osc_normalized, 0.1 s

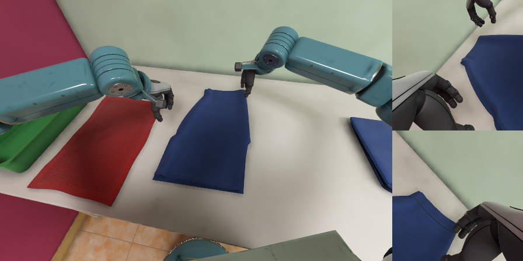R 619 -281 919, -1 1 -100, 97 -24 -2, 43, tips 15 18 124, 21 76 125, 4 76 125. L 537 26 932, 0 0 -100, -88 48 0, 43, tips 15 -18 124, 21 -75 125, 4 -76 125. Base. Head -10 52. Camera 169 -13 1289, 61 -11 -79, -17 -99 0

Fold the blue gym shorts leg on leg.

[0.080, 0.024, -0.039, 0.004, 0.003, -0.009, 0.12, 0.000, 0.000, 0.000, 0.000, 0.000, 0.000, 0.000, 0.000, 0.000, 0.000, 0.000, 0.000, 0.000, 0.000, 0.000, 0.11, 0.000, 0.000, 0.000, 0.000, 0.000, 0.000, 0.000, 0.000, 0.000, 0.000, 0.000, 0.000, 0.000, 0.000]
